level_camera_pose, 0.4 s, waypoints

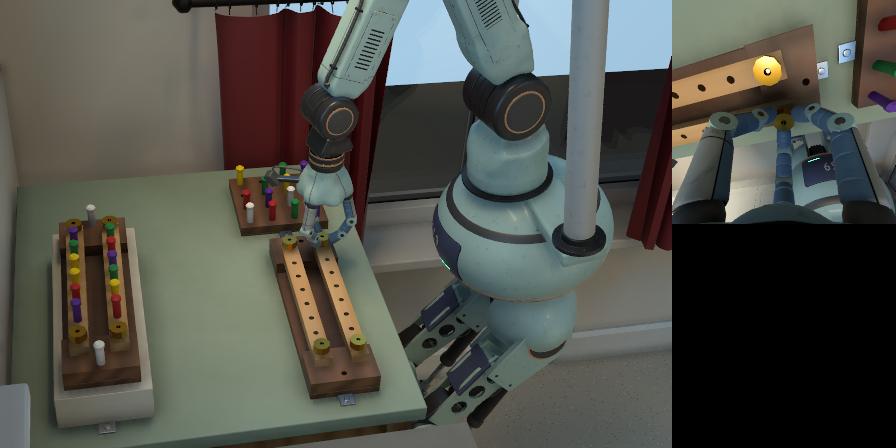R 34 1087 1457, 0 100 0, 53 0 85, 19, tips 0 -18 145, 15 9 145, -15 9 145. Base. Camera 1155, 3 59 81, 100 -5 0
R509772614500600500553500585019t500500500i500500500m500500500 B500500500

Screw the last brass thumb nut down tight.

R509771614500600500573500568028t500495500i504502500m496503500
